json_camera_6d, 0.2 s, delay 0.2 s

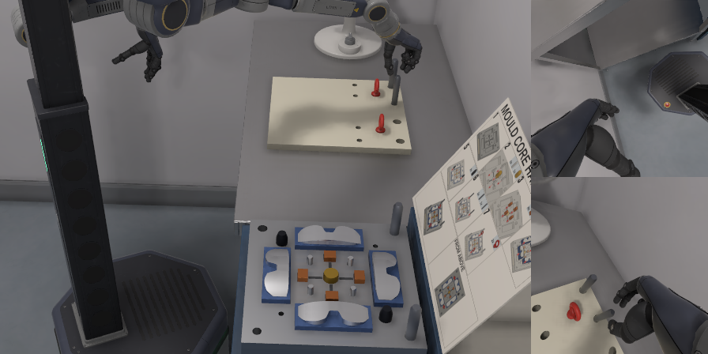R 348 -284 1923, -1 79 61, 89 -27 37, 29, tips 15 25 124, 24 69 125, 6 69 125, -10 41 66, -22 39 59. L -367 -299 2032, -68 65 34, -64 -30 -70, 96, tips 15 12 123, 21 -106 124, 4 -106 125, -13 -107 122, -28 -104 102. Base. Camera 1087, 1 -79 -62
{"right": {"position": [0.348, -0.284, 1.923], "rotation": [-0.459, -0.548, 0.700, 0.888, -0.272, 0.370], "gripper": 0.029, "thumb": [0.015, 0.025, 0.124], "index": [0.024, 0.069, 0.125], "middle": [0.006, 0.069, 0.125], "ring": [-0.010, 0.041, 0.066], "little": [-0.022, 0.039, 0.059]}, "left": {"position": [-0.367, -0.299, 2.032], "rotation": [0.357, 0.698, -0.620, -0.645, -0.296, -0.704], "gripper": 0.096, "thumb": [0.015, 0.012, 0.123], "index": [0.021, -0.106, 0.124], "middle": [0.004, -0.106, 0.125], "ring": [-0.013, -0.107, 0.122], "little": [-0.028, -0.104, 0.102]}, "base": [0.000, 0.000, 0.000]}

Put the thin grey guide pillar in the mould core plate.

{"right": {"position": [0.349, -0.282, 1.928], "rotation": [-0.458, -0.551, 0.697, 0.889, -0.275, 0.367], "gripper": 0.029, "thumb": [0.015, 0.025, 0.125], "index": [0.024, 0.068, 0.125], "middle": [0.006, 0.068, 0.125], "ring": [-0.010, 0.041, 0.066], "little": [-0.021, 0.039, 0.059]}, "left": {"position": [-0.367, -0.299, 2.032], "rotation": [0.357, 0.699, -0.620, -0.645, -0.296, -0.705], "gripper": 0.096, "thumb": [0.015, 0.012, 0.123], "index": [0.021, -0.106, 0.124], "middle": [0.004, -0.106, 0.125], "ring": [-0.013, -0.107, 0.122], "little": [-0.028, -0.104, 0.102]}, "base": [0.000, 0.000, 0.000]}
